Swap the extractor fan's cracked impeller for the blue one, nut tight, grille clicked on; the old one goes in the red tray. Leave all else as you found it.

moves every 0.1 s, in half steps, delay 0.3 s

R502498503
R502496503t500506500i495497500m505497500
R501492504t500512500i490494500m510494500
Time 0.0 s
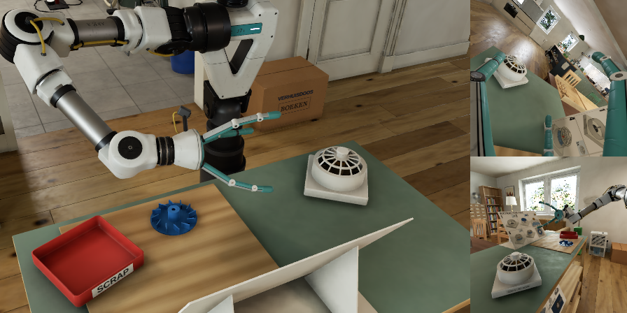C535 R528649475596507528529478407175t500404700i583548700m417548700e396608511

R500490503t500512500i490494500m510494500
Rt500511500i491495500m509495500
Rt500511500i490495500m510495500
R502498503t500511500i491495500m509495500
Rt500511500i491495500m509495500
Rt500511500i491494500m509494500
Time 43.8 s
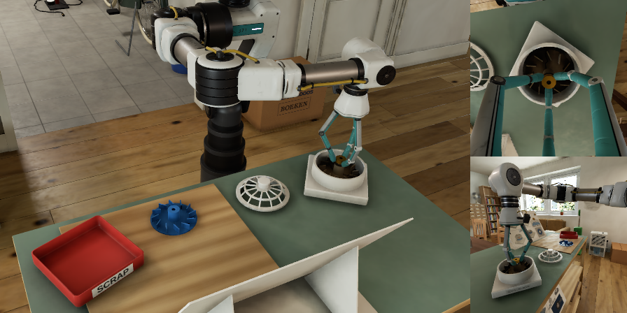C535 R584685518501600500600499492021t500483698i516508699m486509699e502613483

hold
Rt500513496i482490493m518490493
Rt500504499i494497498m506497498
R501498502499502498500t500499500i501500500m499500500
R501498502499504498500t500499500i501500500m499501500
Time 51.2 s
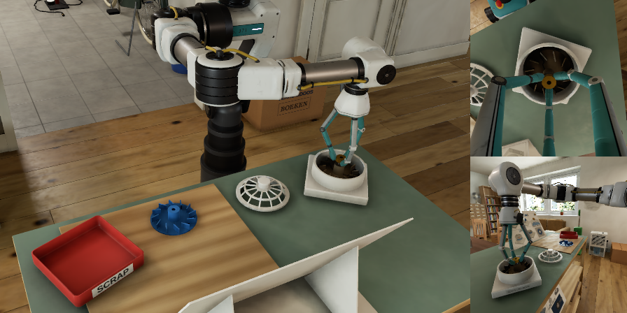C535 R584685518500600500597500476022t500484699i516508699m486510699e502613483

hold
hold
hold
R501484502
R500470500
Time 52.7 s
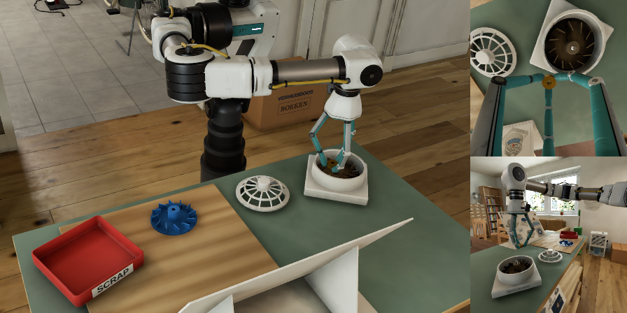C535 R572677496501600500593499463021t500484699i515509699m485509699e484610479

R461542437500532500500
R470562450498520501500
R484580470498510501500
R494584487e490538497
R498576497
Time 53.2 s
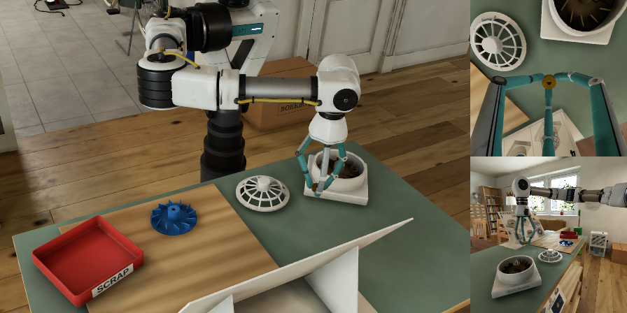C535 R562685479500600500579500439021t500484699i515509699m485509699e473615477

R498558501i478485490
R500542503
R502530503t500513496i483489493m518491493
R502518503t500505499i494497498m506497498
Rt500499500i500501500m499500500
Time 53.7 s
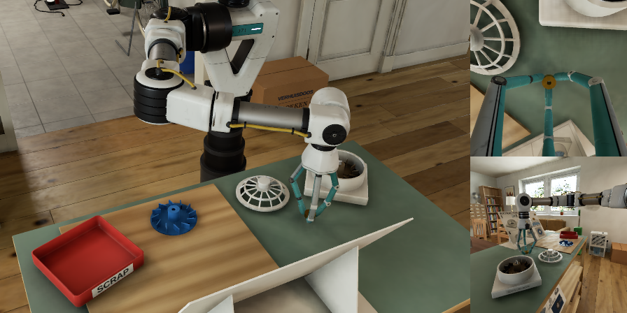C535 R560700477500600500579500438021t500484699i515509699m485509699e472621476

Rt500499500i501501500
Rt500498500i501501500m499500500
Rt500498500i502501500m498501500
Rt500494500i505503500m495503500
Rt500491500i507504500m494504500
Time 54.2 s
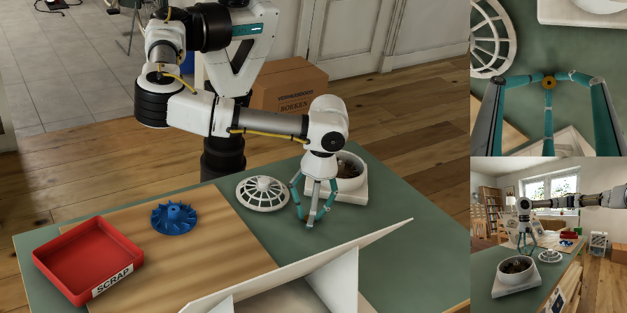C535 R561703477500600499579500438026t500482699i517510699m483510699e472623476

Rt500493500m496502500
Rt500497500i503501500
hold
Ri500499500
Rt500503499i496497499m505498499
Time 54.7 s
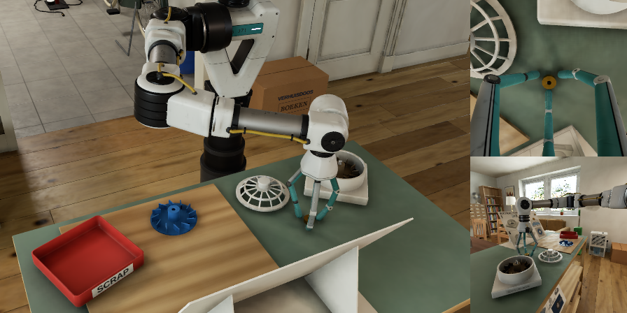C535 R561703477500600499579500438041t500473699i524514699m477513699e472623476

Rt500508498i490494497m510494497
Rt500499501i500501501m499501501
hold
Ri506504502
R501494502
R501474502
R500448503
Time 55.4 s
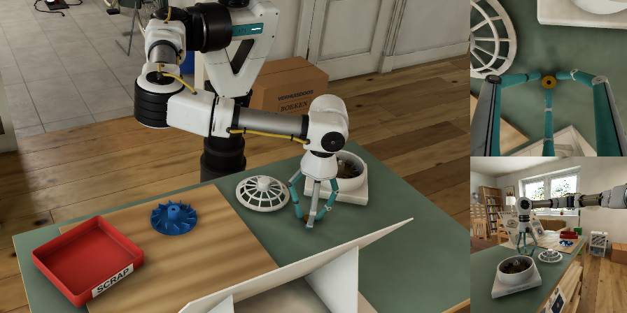C535 R561703477500600499579500438039t500474699i522513699m478513700e472623476

R502414506
R505396514
R520394535
R536408562501498502500
R552438588
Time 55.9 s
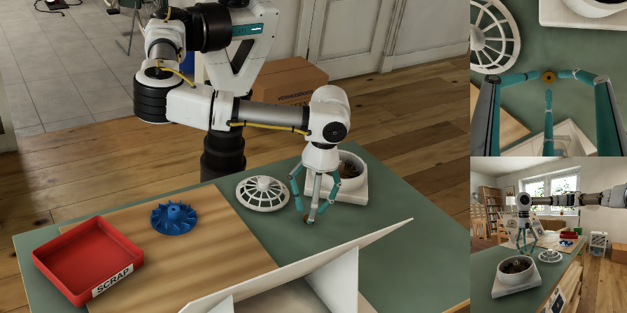C535 R561693477500600499579499438041t500473700i524514700m477513700e472617477

R562466603500496500500e568476511
R565488611500496500500e575484513
R565494613500496500500
R563498612500496500500
R561498604502496499500
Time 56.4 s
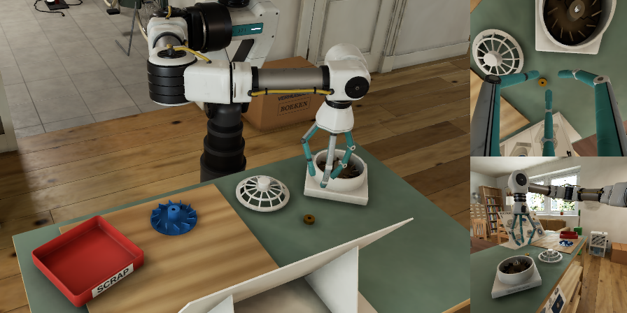C535 R570678493500600499580500439041t500473700i524514700m477513700e484609479

R550498585
R535498561502498499500
R520498535
hold
hold
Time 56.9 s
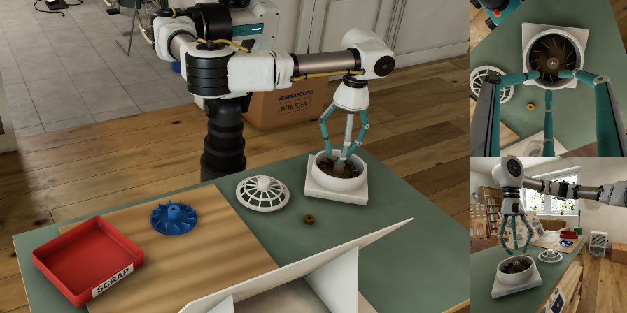C535 R583677515500600500581500442041t500473700i524514700m477513700e501608483

hold
hold
hold
R500520503
R500542503
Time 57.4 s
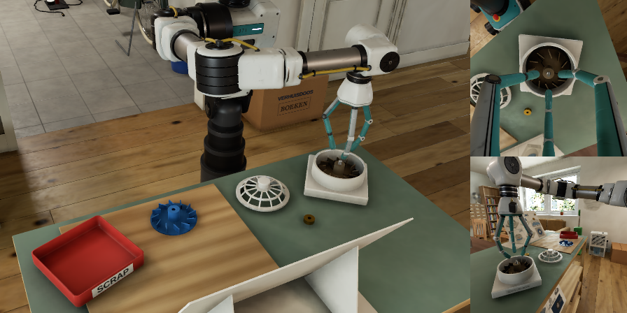C535 R584677518500600500581500442041t500473700i524514700m477513700e502608484

R500554503
R501552502t500504500i498498500m503498500
R501544504t500506500i496497500m505497500
R501538504t500506500i496497500m505497500
R502524503t500506500i496498500m505497500
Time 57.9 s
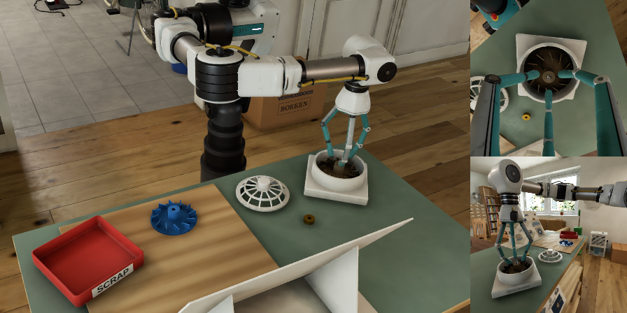C535 R584685518500600500581500442040t500474700i523514700m477513700e502612483

Rt500506500i496498500m505497500
Rt500506500i496498500m505497500
Rt500501499i496498500m501499499
Rt500503499i499499500m503498499
Rt500511496i489493496m514492495
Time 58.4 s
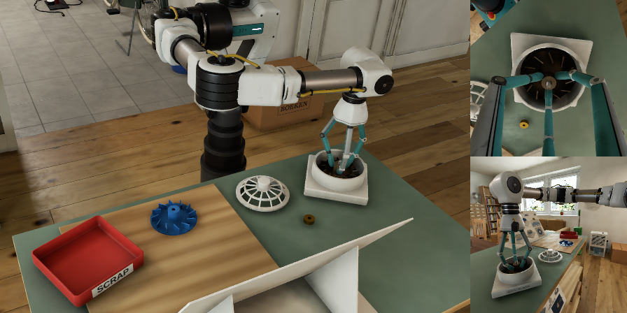C535 R584691518500600500581500442024t500483700i517510700m484509700e502615483

Rt500520493i479488491m524486490
Rt500518494
Ri480488492m521486491
R501490502
R501478502
R500466503
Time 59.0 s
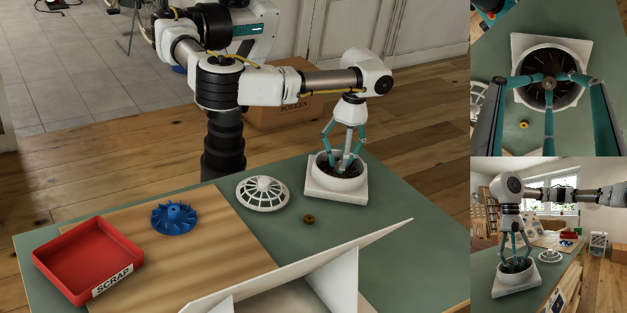C535 R584691518500600500581500442021t500484699i515510699m486509700e502615483

R500462503
R501460504
R502458503t500519493i478485490m524484489
R502460503t500522492i475484488m526482487
R501464502t500517495i481487492m520485491
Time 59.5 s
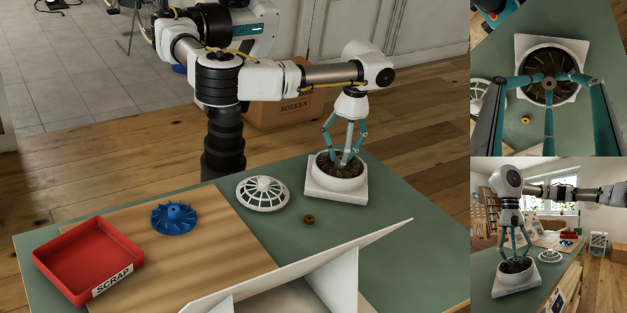C535 R584685518500600500581500442021t500484699i515510699m486509700e502612483

R501472502
R501482502
hold
hold
hold
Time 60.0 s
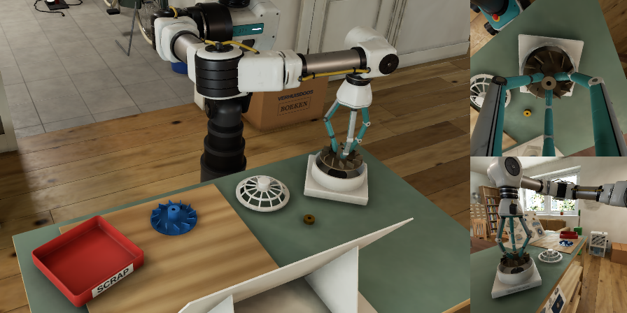C535 R584678518500600500581500442021t500484699i515509699m486509699e502609484

R493478500498502501500
R481462494498504501500e478478496
R451462476500514500500e444476486
R423478459500524500500
R401492445500532500500
R393498441500534500500
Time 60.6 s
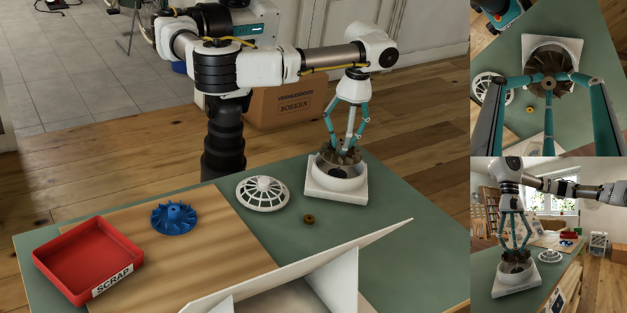C535 R581673516500600500580500439021t500484699i515509699m486509699e498606483

R392500439501534502500
R390502440501534502500
R391502442501534502500
R391502442498534501500e373508503
R393502441498534501500e376506511
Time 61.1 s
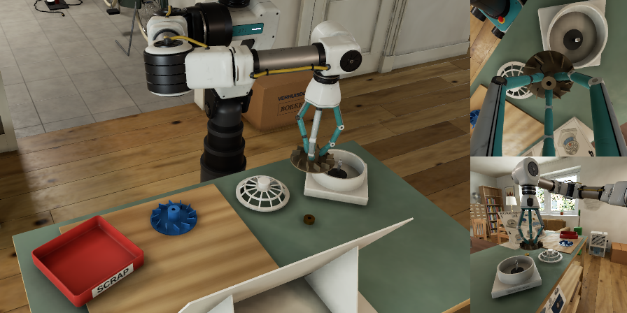C535 R557673503501600500562500421021t500484699i515509699m486509699e472607478

R393502441500534503500e378508517
R393502441501534502500e384516523
R392500439501534502500t500518494i482487492m519484491e384514530
R390500440500534500500
R390500440498534501500
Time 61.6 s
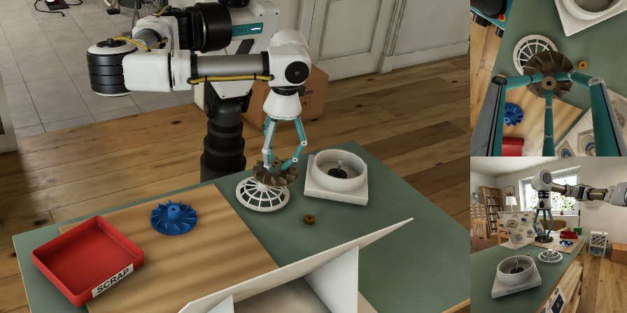C535 R533674489500600500539500408021t500484699i515509699m486509699e445609480

R391502442498536501500
R393502441500536503500
R393502441501534502500
R393500441501534502500
R390500440498534501500e426510552
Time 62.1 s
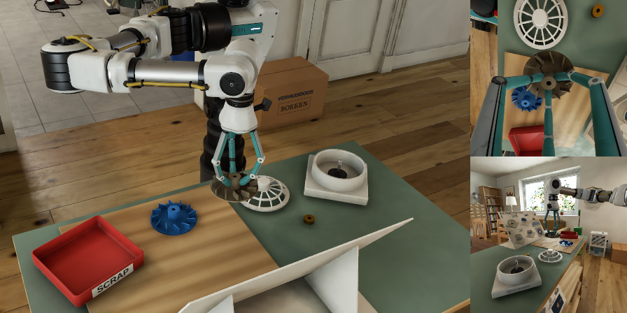C535 R508675475501600500513500401021t500484699i515509699m485508699e421613489

R390500440498534501500
R391500442498534501500
R393502441498534501500i482486492
R392502439498534501500
R393500441498534501500
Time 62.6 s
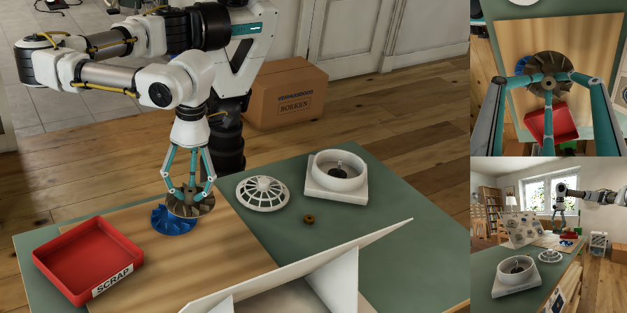C535 R484675461500600500487500401021t500484699i515509699m485508699e405615500

R391500442498534501500
R391500442498534501500
R390500440500534500500
R393502441500534500500
R401512445498532501500
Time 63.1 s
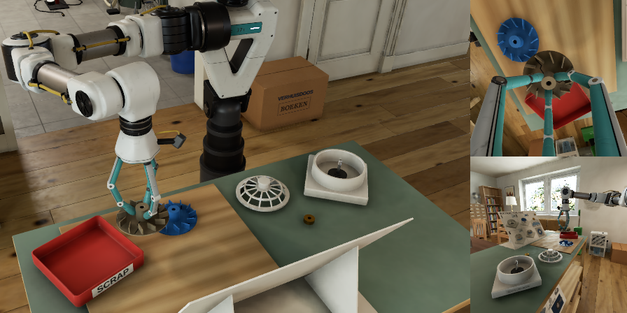C535 R459676447500600500461500408021t500484699i515509699m485508699e396618508

R414522453500528503500
R441532468500520503500
R470536485498510501500
R490526497i483485492
R500510503
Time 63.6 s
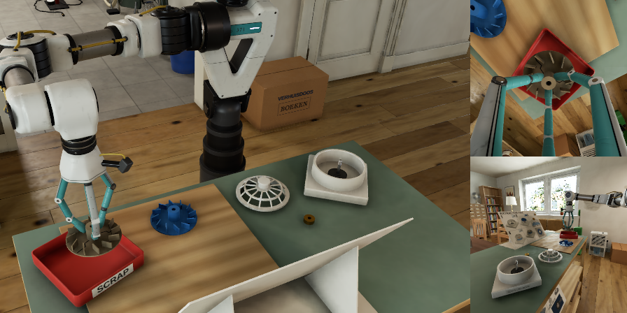C535 R438680434500600501441501419021t500484699i515509699m485508699e394620511

hold
hold
hold
R501516509
R500536514
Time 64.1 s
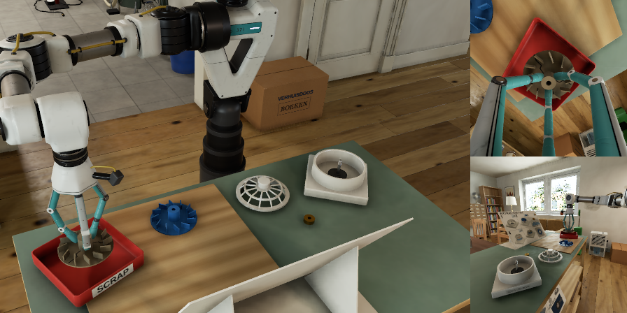C535 R437684434500600500440500420021t500483699i515508699m485508699e393621512

R500552514
R501552509
R501544504
R500534503t500514495i487489494m514488494e500500497
R501518504t500505499i495496499m505496499
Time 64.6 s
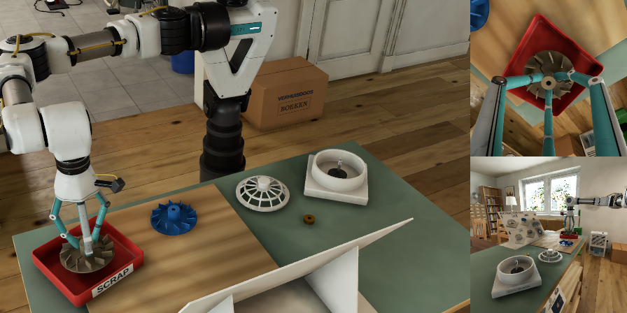C535 R437692435500600500440500420021t500483699i515508699m485508699e392623513

Rt500499500i501500500m499500500
Rt500499500i501501500m499501500
Rt500498500i502501500m499501500
Rt500498500i502501500m498501500
Rt500494500i505502500m495503500
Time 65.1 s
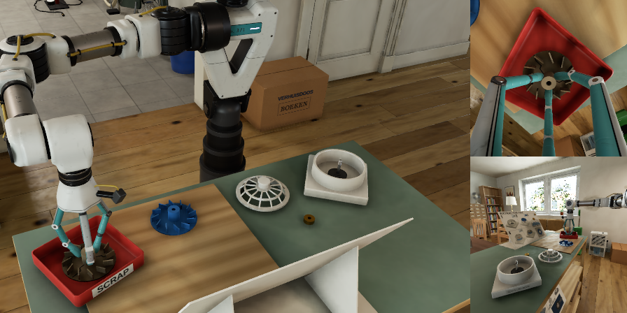C535 R437697435500600500440500420025t500482700i517509699m484509700e392622513

Rt500493500i506503500m493503500
Ri504503500m495503500
hold
hold
hold
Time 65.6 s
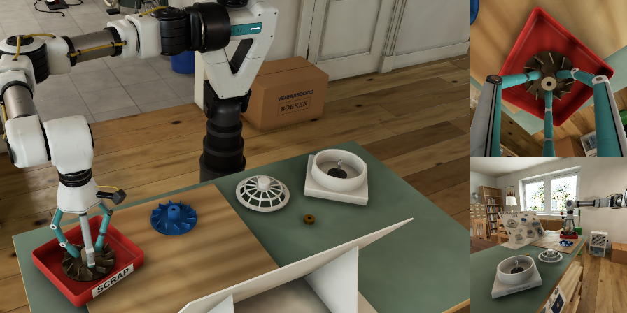C535 R437697435500600500440500420040t500474700i523513699m477513700e392622513

R501476502
R502454503
R509424509
R517412517500498500500
R538426534500486500500
R558456552501472502500
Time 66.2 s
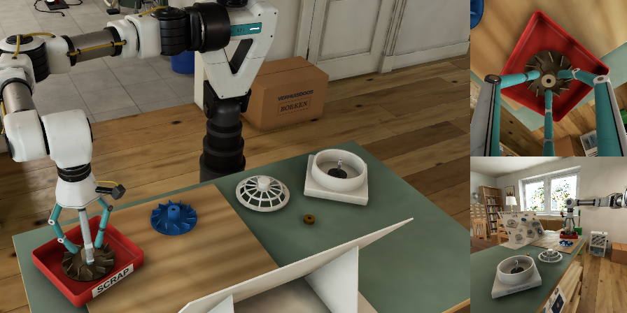C535 R437691436500600500440500420041t500473700i523513699m477514700e392621513

R576484567501462502500
R583498574500460500500
R588506577500460500500
R589508579500460500500
R591508581502458499500
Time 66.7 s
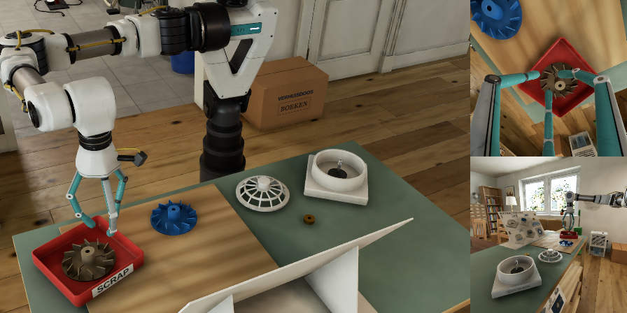C535 R450682446500600499457499410041t500473700i523513699m477514700e392620514

R591508581502460499500e513494484
R585506577502462499500
R578506570502464499500
R563504556502472499500
R546502541502480499500
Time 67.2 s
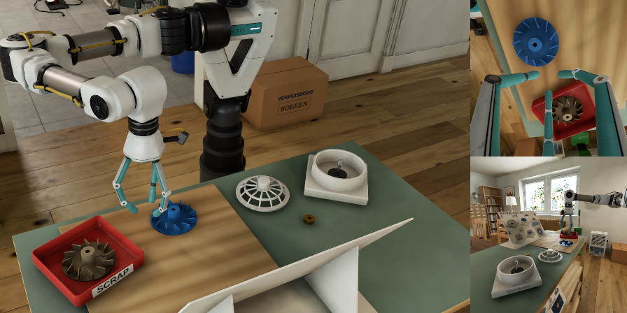C535 R469684464500600499487499401041t500473700i523513699m477514700e394620510

R526500523
R511500512500494500500
R503498505500498500500
hold
hold
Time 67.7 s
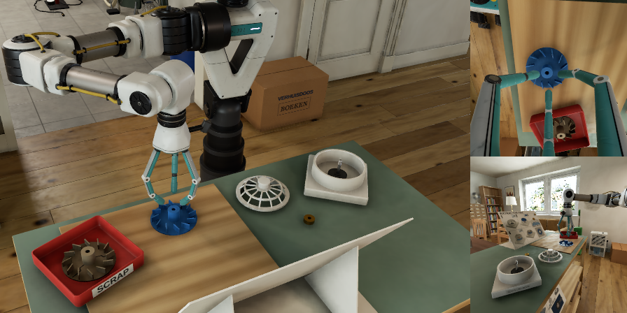C535 R478685472500600500501500400041t500473700i523513699m477514700e397619507

R501518504
R501536509
R500548510
R500546507t500503500i498499500m503498500
R501540504t500505500i496498500m505497500
R501534504t500505500m505497500
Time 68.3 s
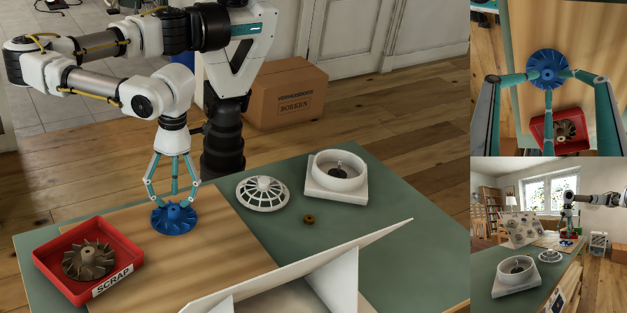C535 R478689472500600500502500400041t500473700i523513699m477514700e397621507

R501520502t500505500i496498501m505497500
R501508502t500505500i496498501m505497500
Rt500505500i496497500m505497500
Rt500501500i495497500m505497500
Rt500504499i494496498m506497498
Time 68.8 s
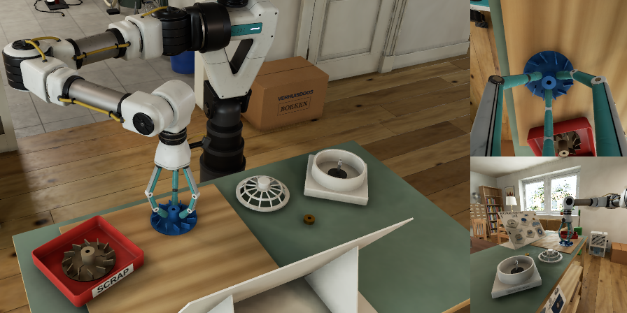C535 R478697473500600500502500400028t500480700i519511700m483510700e397622507

Rt500513495i484490493m517490493
Rt500522492i474485488m527485488
R500494503t500525490i470484486m530483485
R500474503t500523491m530482485
R502448503t500522492
R509416506m529481485e505476497
R520398511500498500500
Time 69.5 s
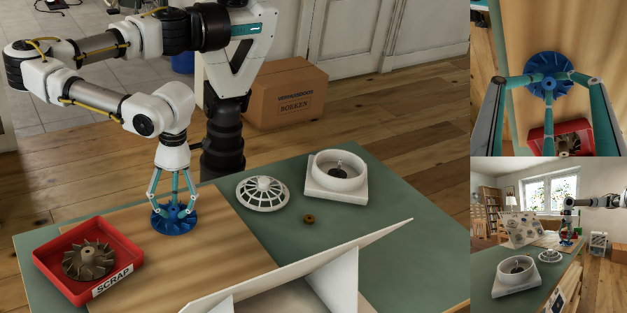C535 R478697473500600500502500400021t500485698i515508699m486509700e397622508

R547400521500490500500
R575420533500480500500
R600450542501474502500
R612476549501472502500e582474436
R617490552500470500500i470485486m529480485e589474438
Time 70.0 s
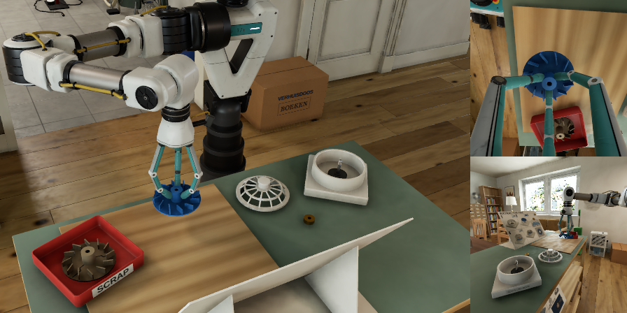C535 R483679475501600500505500400020t500485698i515509699m486509700e401616503

R618494554500470500500
R618496554502470499500
R620498553502470499500i472485487m530481485
R620498553500470497500
R618496554499470498500e615484461
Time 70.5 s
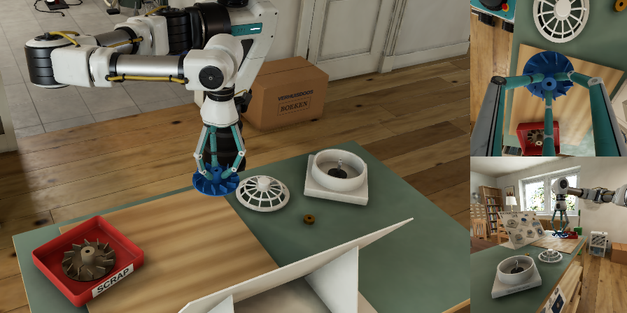C535 R508674485499600500527500404020t500485698i514509699m484508700e423611488

R617494552499470498500t500521493i473484488m532482485e615482469
R617494552500470500500
R617496552500472500500
R618496554500470500500
R618496554499470498500
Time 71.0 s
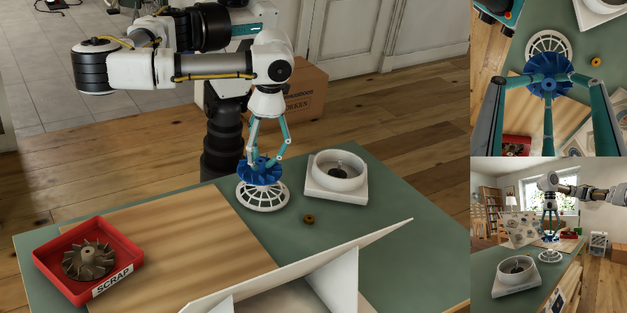C535 R534674496500600500549500413020t500485698i513510699m484508700e451607479

R617496552500470497500e621492506
R617496552500470497500
R617496552500472497500i473484488m532483484
R613498550499472498500
R605500546499474498500
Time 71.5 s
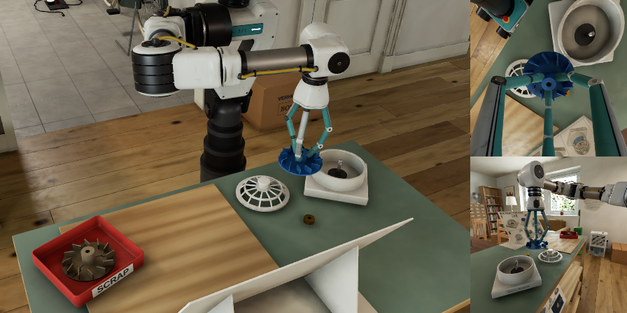C535 R560674508499600500567501426020t500485698i513510699m484508700e480605479

R578508535499480498500
R549518524499488498500
R521516512
hold
R501500502
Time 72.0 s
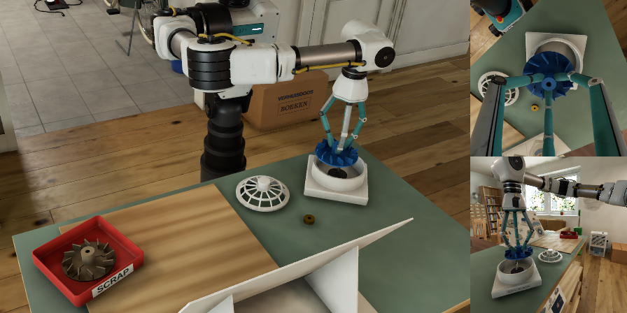C535 R583675517499600500580501440020t500485698i514509699m485509700e501606484

hold
hold
hold
R500506507496500498500
R500516507492500499500
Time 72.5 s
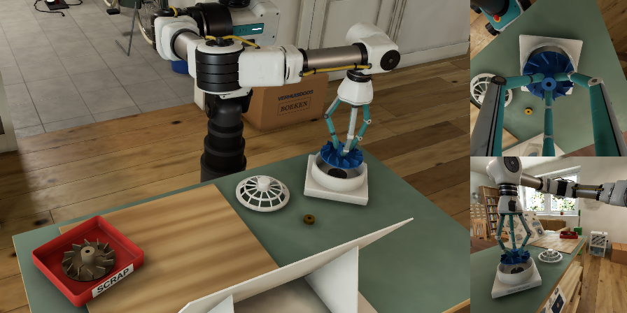C535 R584676518500600500581500441020t500485698i514509699m485509700e502607484

R500520507
R502518506
R501518504
R501516504
R500510503
Rt499520493m533483484
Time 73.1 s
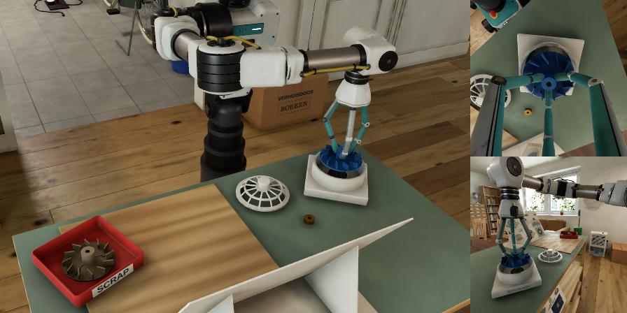C535 R584680518501600496581497441020t500485698i514509699m485509700e503608484

hold
hold
R502514503
R502528503
R502538503
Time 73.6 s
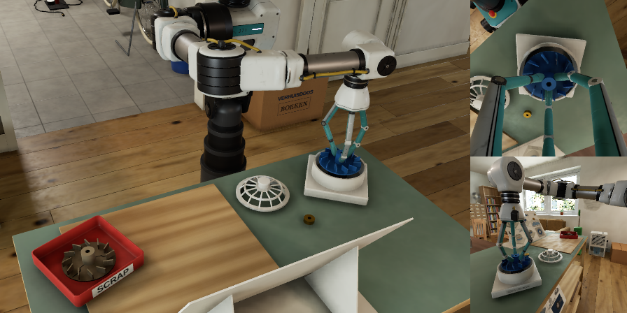C535 R584682518501600496581497441020t500485698i514509699m485509700e503608484

R501536502
R500532503
R500526503t499515495i479489492m525486489
Rt500505499i493496498m509495497
Rt500499500i501500500m499500500
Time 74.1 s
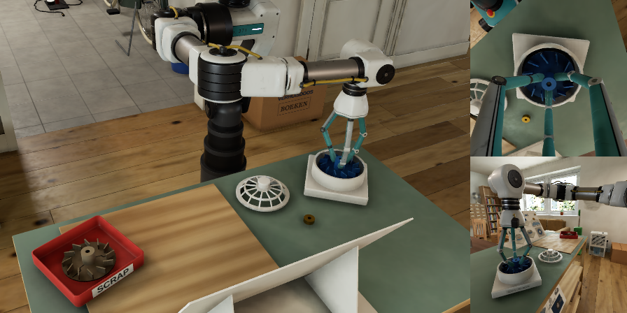C535 R584689518501600496581497441020t500485698i514509699m485509700e503612484

Rt500499500i501500500m499501500
Rt500498500i501500500m499501500
Rt500498500i501501500m499501500
Rt500494500i505503500m495503500
Rt500493501i507504500m494503500
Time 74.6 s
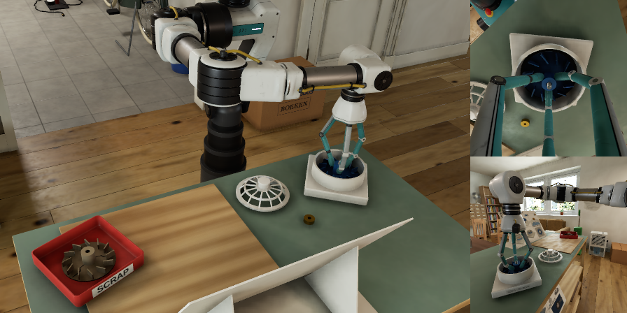C535 R584691518501600496581497441025t500483699i516510699m483510700e503614484

Rt500494501
Ri503501500
Rt500498500
Rm500500499
hold
